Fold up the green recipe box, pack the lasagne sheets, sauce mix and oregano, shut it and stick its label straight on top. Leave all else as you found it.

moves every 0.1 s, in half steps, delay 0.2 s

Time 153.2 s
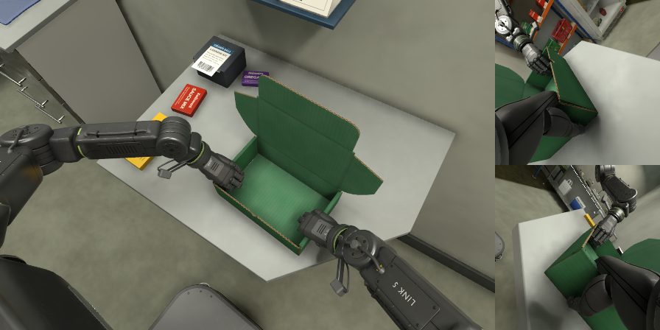C562 R519678294503598521421489560012t511527604i517550604m503552604r490551601l477551592e551591216 L467683330505597523417491555013t511462605i517439605m504434605r489435601l477423591e373631328

R499428488524522525500i500510501r500510501l499512500 L501454494489508496500t502528500i501485501m500485501r500486500l500492496
R504444489528526525500t501493501i500507501l500509499 L502418498486510501500t501524500i501487501m500487501r500488500l500493496
R509454484530528526500i500504500 L502388500482510504500t501514500i501493500m500493500
R511460477530528526500t500498500m500501500 L502382508483510506500t500508500i500496500m500496500r500496500
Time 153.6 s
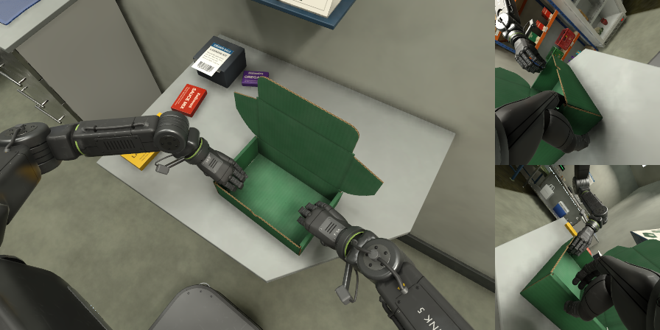C562 R518664293494594533430472566032t512518605i517561605m503562605r490562602l476564592e553591203 L467676329509598517420497559052t512486605i517424606m504419606r489421602l477415587e373629329

R516466470530528526500r500501500 L497412544487506505500t500510500i500493500m500493500r500494500
R519472463530528526500 L488450585491502504500t500514500i500489499m500494500e519466520
R520476461530528526500 L467480612493498504500t500516498r500495500e500458518
R524480460530530524500 L441494613495496503500r500496500e483456514
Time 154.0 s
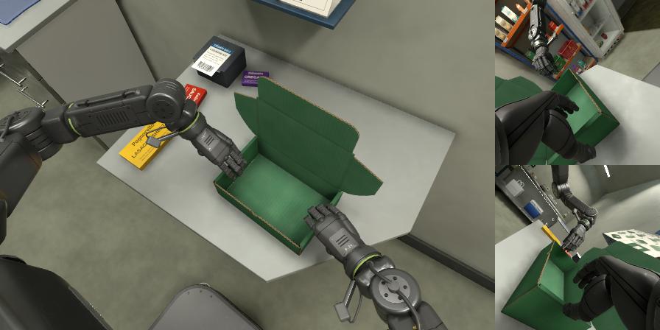C562 R520657290487585550447451569035t512516605i517563605m503563605r490563602l477565591e551602186 L467660335506599508422500563073t512499605i518415605m503412606r489414602l477414587e376623333

R534482468523534520500 L410498593497496503500e450450505
R542484478516540515500 L386498568497496503500e429456493
R549484489508544510500 L372498551e417458483
R550486495506546509500 L365500540497498505500
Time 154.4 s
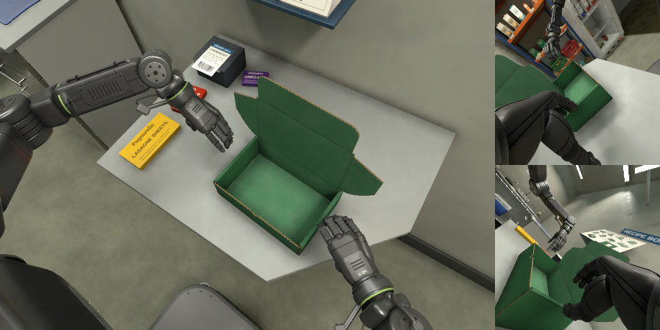C562 R525653285488576564466436569035t512516605i517563605m503563605r490564602l477565591e545610172 L454659352505600505421501561080t512510603i518413605m503411605r489410602l477414587e369615334

R553486497504548509500 L365502538497498505500
R555486498504548509500 L365502536495496505500
R555484498504548509500 L367504537
R555484498504548509500 L370512535497496505500
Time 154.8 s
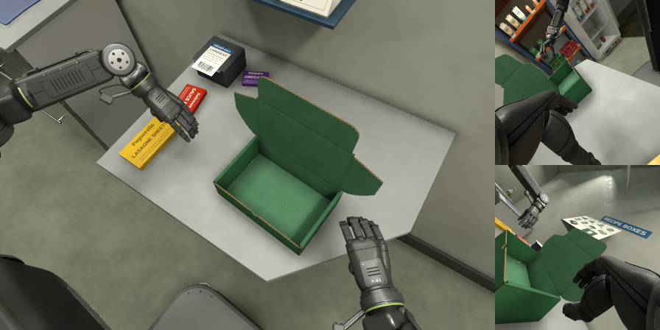C562 R534651285501574568489433573035t512516605i517563605m503563605r490564602l477565591e539618166 L432659358503600503420501560080t512510603i518413605m503411605r489410602l477413586e355609329

R555484498504548509500 L393544527497498505500
R554486496502548510500 L425572521495498505500
R553494497492542512500 L457566511
R546502496483536514500 L482540504
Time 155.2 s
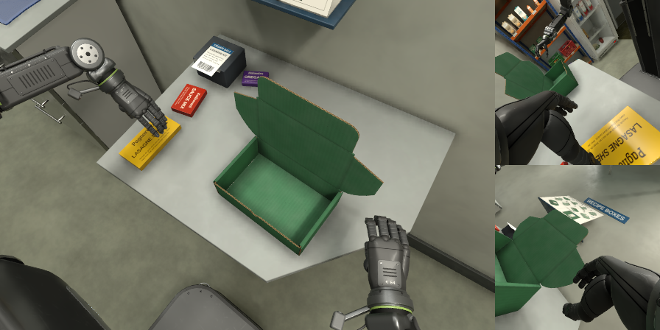C562 R544648284515573567512432572035t512516605i517563605m503563605r490564602l477565591e532629164 L413665363501600501419501559080t512510603i518412605m503411605r489410602l477413586e348606325

R542510495473530516500
R538516494469526517500
R535518492465524520500
R533520493463524520500
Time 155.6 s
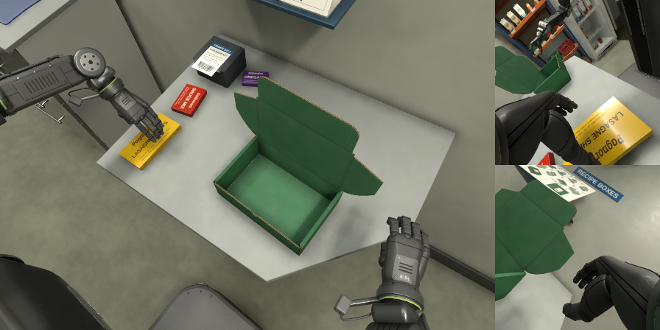C562 R551649284519582554532443576035t512516605i517563605m503563605r490564602l477565591e534629167 L411670364500600500419500559080t512510603i518412605m503411605r489410602l477413586e348608325

R535520492463522520500
R536520494463522518500
R536520494463522520500
R536520494462522521500
